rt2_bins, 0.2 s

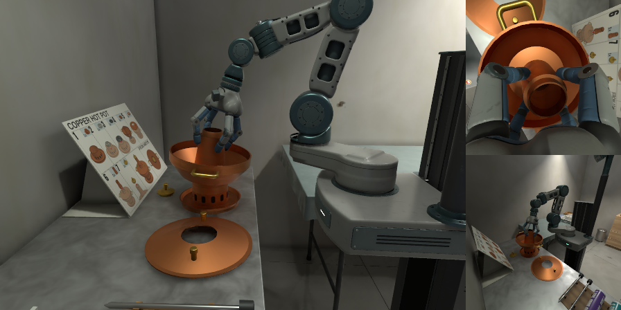R 462 -109 1009, 32 9 -94, 52 -85 9, 69, tips 0 -45 156, 44 0 157, 0 43 157, -47 0 157. Base. Camera 328 739 1223, 8 -96 -28, -100 -9 0

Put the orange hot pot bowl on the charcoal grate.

0 129 128 125 129 134 128 169 128 128 128 128 128 128 128 128 128 128 128 128 128 128 128
